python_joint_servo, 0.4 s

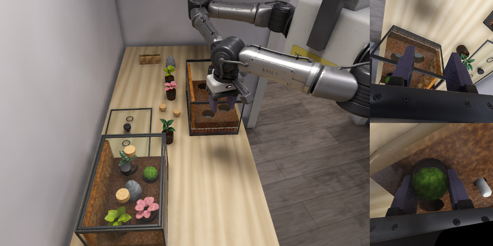R joints 92 55 -104 133 82 -81 -57, 373 -219 90, 0 0 -100, 71 71 0, 46. L joints 105 16 -96 81 104 -90 -40, 566 30 246, 0 0 -100, 97 -25 0, 48. Torso joints 241. Base. Camera 976 468 739, -38 -61 -70, -85 53 0
right.servo_j([1.607, 0.968, -1.810, 2.326, 1.438, -1.406, -0.990])
right.gripper.move(0.046)
left.servo_j([1.828, 0.283, -1.678, 1.413, 1.823, -1.577, -0.702])
left.gripper.move(0.048)
torso.move(0.241)
base.move(0.000, 0.000, 0.000)

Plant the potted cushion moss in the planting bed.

right.servo_j([1.598, 0.966, -1.814, 2.325, 1.426, -1.401, -0.987])
right.gripper.move(0.057)
left.servo_j([1.828, 0.284, -1.678, 1.415, 1.823, -1.577, -0.702])
